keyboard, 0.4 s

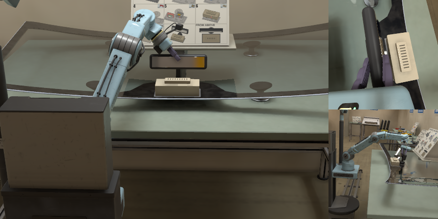R 43 610 2038, 67 72 -19, -7 -20 -98, 27. Base. Camera 1632, -1 38 93, 100 1 0

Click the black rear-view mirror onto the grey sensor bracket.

> f5 x9
